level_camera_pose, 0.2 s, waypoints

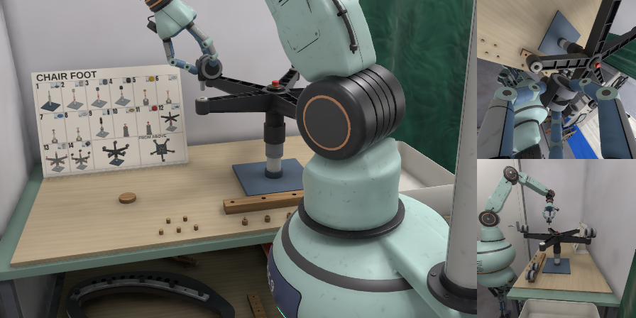R -82 209 1029, 52 85 13, 82 -53 23, 44, tips 0 -26 145, 28 15 146, -27 15 146. Base. Camera 581, -1 40 92, 100 2 0
R479552507552585513582447523044t500500500i500500500m500500500 B500500500

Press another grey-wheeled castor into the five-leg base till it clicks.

R479554508551585513582447523029t500516494i470489486m530489486
